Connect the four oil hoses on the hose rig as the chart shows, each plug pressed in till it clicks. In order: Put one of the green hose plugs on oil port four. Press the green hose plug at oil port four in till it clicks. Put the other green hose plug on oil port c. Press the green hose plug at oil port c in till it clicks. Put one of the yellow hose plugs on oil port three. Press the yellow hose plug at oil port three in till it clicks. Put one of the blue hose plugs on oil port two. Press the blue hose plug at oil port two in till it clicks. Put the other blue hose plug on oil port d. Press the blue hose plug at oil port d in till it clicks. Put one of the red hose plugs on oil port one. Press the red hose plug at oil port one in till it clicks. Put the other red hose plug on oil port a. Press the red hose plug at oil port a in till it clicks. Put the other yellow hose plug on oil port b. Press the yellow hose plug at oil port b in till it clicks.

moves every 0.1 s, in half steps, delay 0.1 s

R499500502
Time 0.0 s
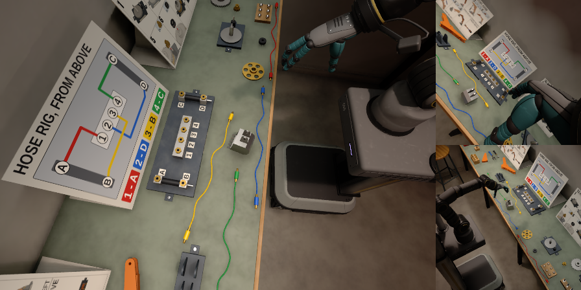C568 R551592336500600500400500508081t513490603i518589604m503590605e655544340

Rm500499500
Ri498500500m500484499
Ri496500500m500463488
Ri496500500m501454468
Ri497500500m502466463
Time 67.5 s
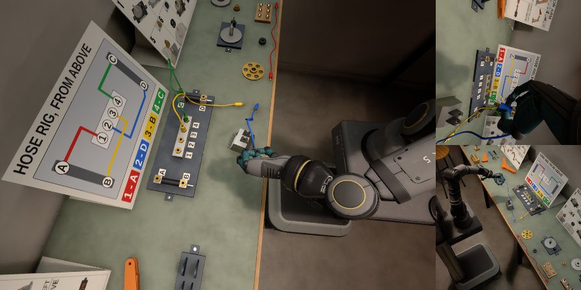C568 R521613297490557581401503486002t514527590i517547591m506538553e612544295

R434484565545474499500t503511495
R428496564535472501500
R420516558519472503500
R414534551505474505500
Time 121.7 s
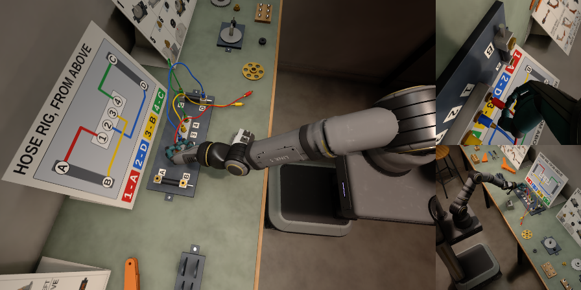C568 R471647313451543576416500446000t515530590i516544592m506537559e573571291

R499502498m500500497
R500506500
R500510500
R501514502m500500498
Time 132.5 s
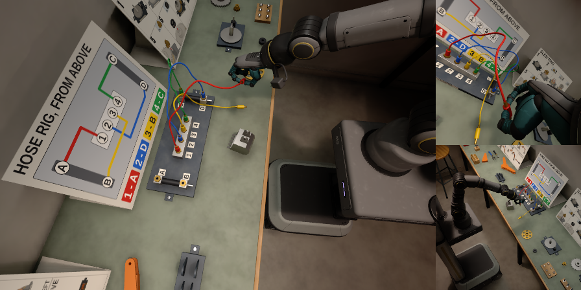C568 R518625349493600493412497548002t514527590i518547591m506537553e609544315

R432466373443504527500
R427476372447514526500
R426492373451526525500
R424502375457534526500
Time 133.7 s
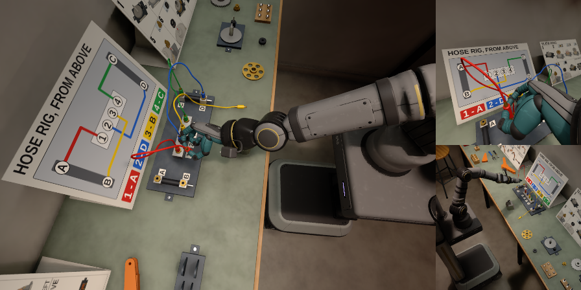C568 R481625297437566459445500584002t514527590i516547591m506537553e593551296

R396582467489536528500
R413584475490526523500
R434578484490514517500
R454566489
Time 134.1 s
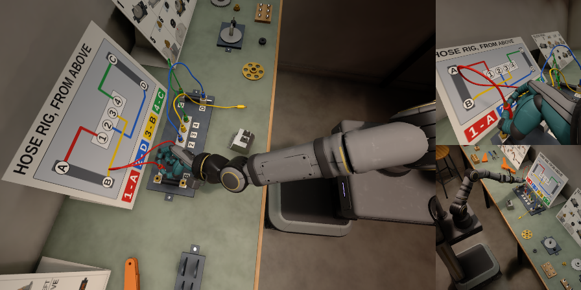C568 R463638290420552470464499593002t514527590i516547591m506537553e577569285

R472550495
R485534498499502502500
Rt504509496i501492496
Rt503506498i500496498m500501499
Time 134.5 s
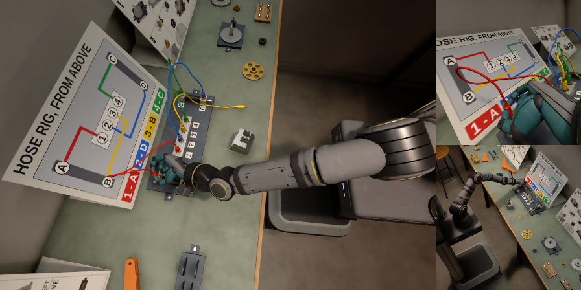C568 R458646289418549470465500594002t514527590i516547591m506537553e571580283

Rt503505498
hold
hold
R501500502
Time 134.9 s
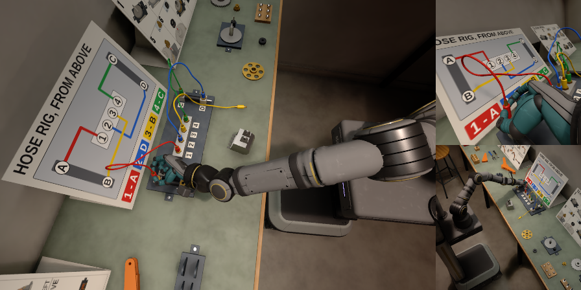C568 R458646289418549470466500594004t516527590i515548592m506538552e571581283

hold
R501500502502500499500
R499500502506500500500
R499502502513500501500
R498506501519500503500
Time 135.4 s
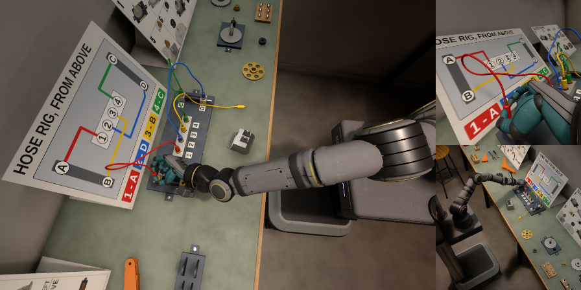C568 R458647289418549471466499594004t517527590i515548592m506538552e571581283

R498508501524500504500
R500510500522500505500
R501510502515500502500t500506498
R501510502509500502500
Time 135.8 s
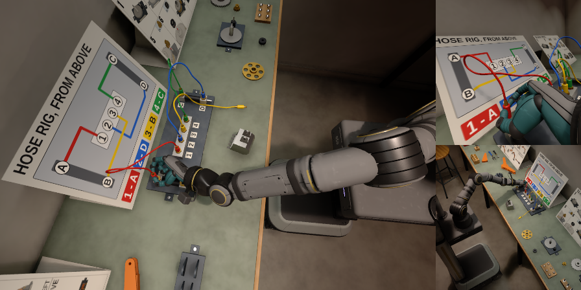C568 R458648289417551477466486593004t517527590i515548592m506538552e570585281

hold
hold
hold
hold
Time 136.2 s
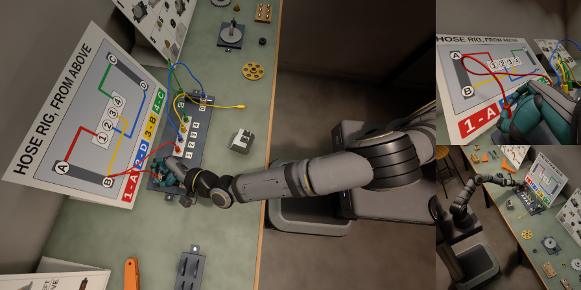C568 R458649289417551479466482592004t516527591i515548592m506538552e570586281

R500500500
hold
R500502500
R500502500
R500504500
R501506502
R501506502
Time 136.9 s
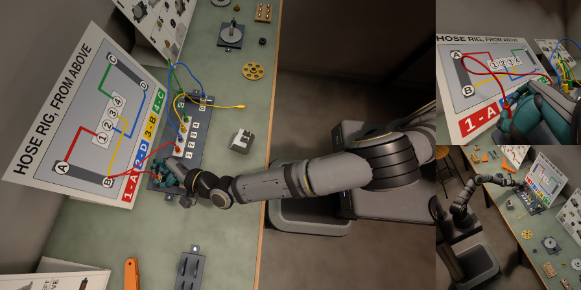C568 R457650289417551479466482592004t516527591i515548592m506538552e570587280

R501504502t500506498
R501504502
hold
Rt500506497
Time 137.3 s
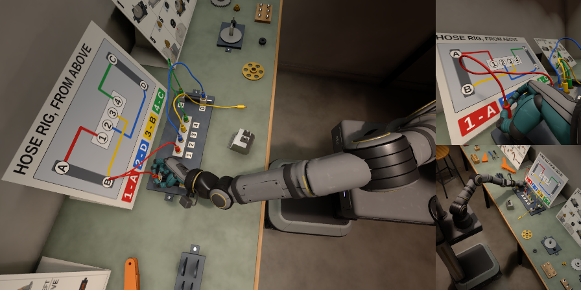C568 R457651289417551479466482592004t516527591i515548591m506538552e569587280

Rt499507497i501494497
Rt500508496i502492496
Rt500510495i502491495
Rt500511495
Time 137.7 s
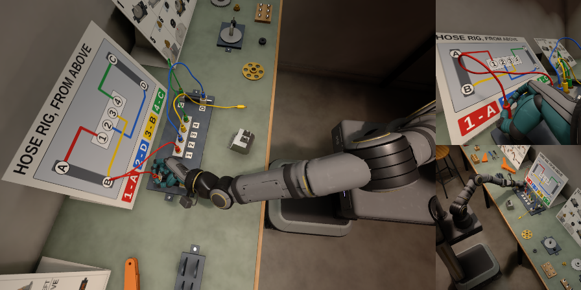C568 R458651289417551479466482592004t516527591i516548591m506538552e569587280

Rt500512494i501490494
hold
hold
R499502502
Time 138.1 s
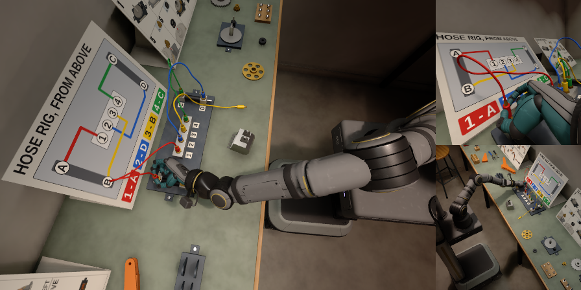C568 R458651289417551479466482592003t516527590i516547591m506538552e569587280

R499506502
R499508502
R499512502
R499512502
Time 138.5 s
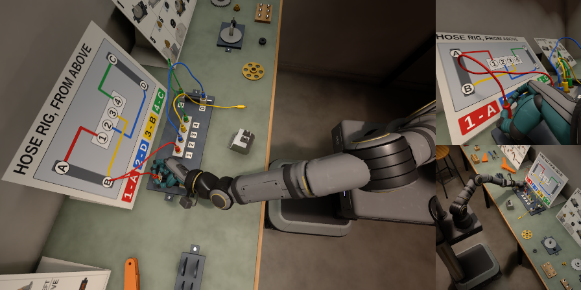C568 R457651289417551479466482592003t516527590i516547591m506538552e569588280

R499514504
hold
hold
R501508502
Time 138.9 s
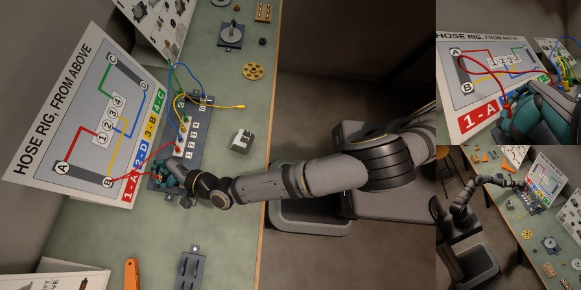C568 R457652289416551479466482592003t516527590i516547591m506538552e569589281

hold
hold
hold
R499506502t499509496i501492496
R499504502t499503499i500497499
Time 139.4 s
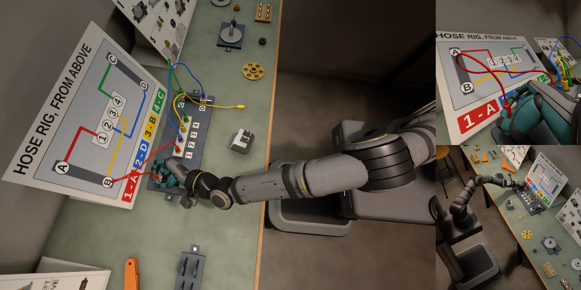C568 R457652289416551479466482592003t517527590i516547591m506538552e569589280

R501502502t500499500i500501500
R501500502t500499500
Rt500498500i500502500
Rt499497500i500502500
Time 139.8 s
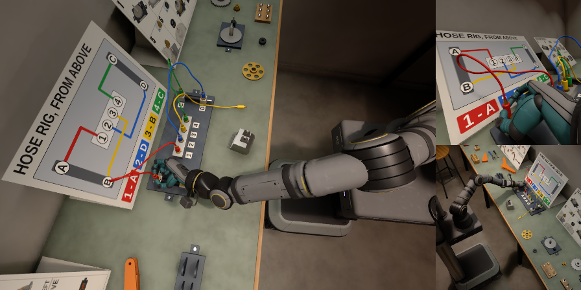C568 R458652289417551479466482592005t517526590i516549591m506538552e569588281

R500490500490500501500t499495500i500504500
R500482500478500502500t500497500
R502476499470500504500t499500500i499504500m500499504
R502476499470502504500m500498506
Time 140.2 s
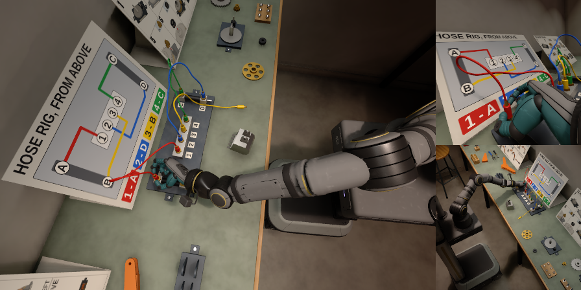C568 R457651289417550476466487593011t516522590i516552591m506538552e569587281

R502484499478502504500m500500506
Rt499501500m500500505
Rm500500504
R501498502m500499503
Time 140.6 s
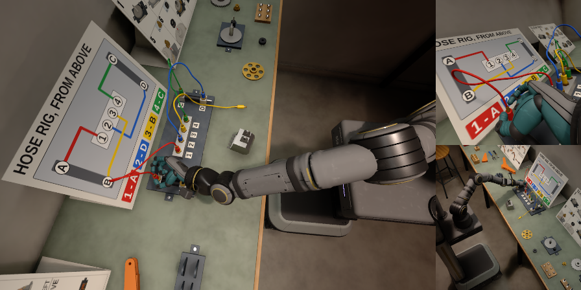C568 R458648288416545471467500594011t515523590i515555591m506537559e570583283

hold
Rt500503500i500498500
R501496502t500505500i500496500
Ri501496500
R501496502i501496500
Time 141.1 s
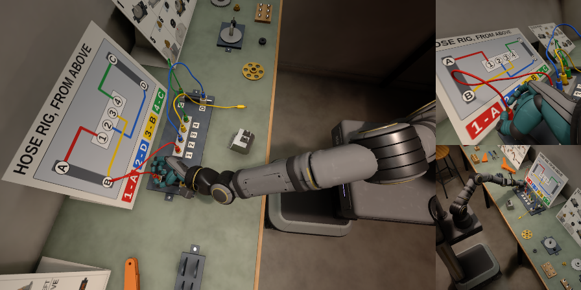C568 R458648288415545470467500594007t515525590i515553591m506536562e570583283

Ri501496500
Rt500501500i500496500
Rt500502500i500496500
Rt500503500i500496500
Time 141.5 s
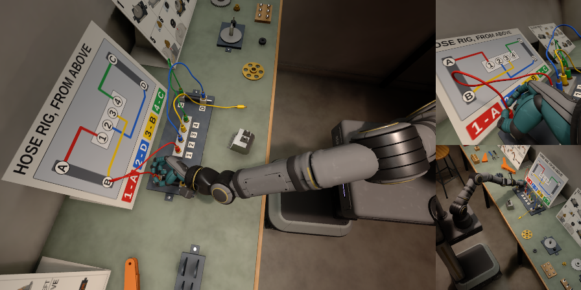C568 R458647288415545470467500594001t515528590i516548591m506536562e570583283

Rt500504500i501496500
Rt500499500i500500501
Rt500502499i500497499
Rt500505497i500495497m500500498
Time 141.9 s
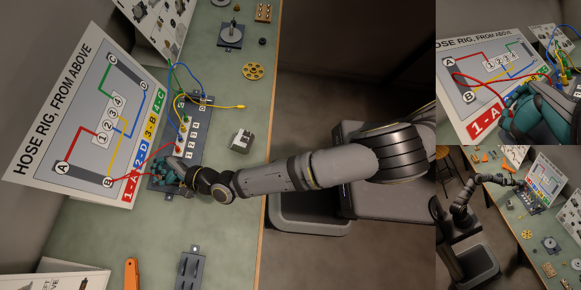C568 R458647288415544470467500594000t515530591i516546592m506536562e570583283

Rt500507497i501493496m500500497
hold
Rm500500497
hold
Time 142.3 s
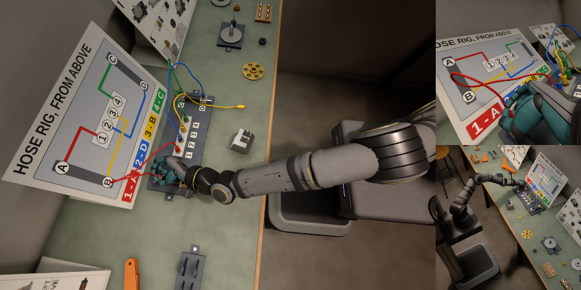C568 R458647288415544470467500594000t515531590i516545592m506536559e570583283

Rm500500497
R499498504
R499502504
R499504504m500500498
R501508502
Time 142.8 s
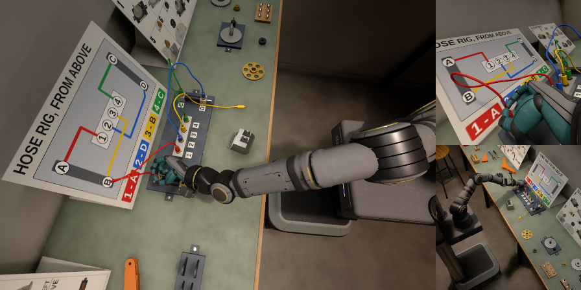C568 R458647289415544470467500594000t515531590i516544592m506536556e570583283

R501512502
R500516500m500501498
R500518500
R498520501
